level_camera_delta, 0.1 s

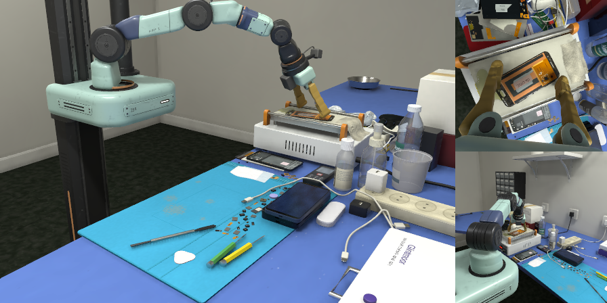R 232 280 1106, 45 87 19, 39 0 -92, 96. Camera 407, 1 35 94, 100 -2 0

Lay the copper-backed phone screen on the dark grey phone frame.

R501507500500497499500
